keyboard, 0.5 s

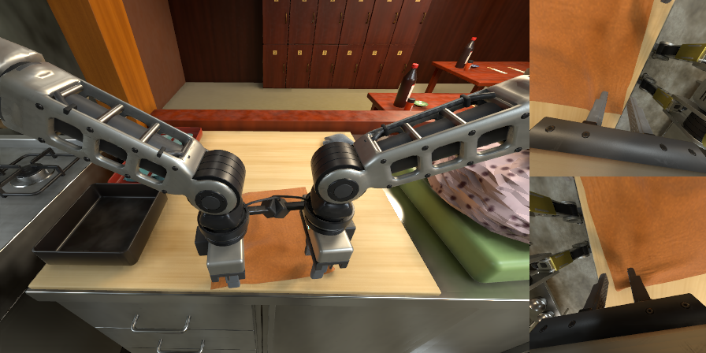R 90 384 216, 0 100 -1, -9 1 100, 35. L -56 384 201, 0 100 0, 11 0 -99, 35. Base. Head 0 40. Camera 414, 0 64 77, 100 0 0

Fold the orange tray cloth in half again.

R> a5 r36 w63 q1 L> a8 r37 w56 q1
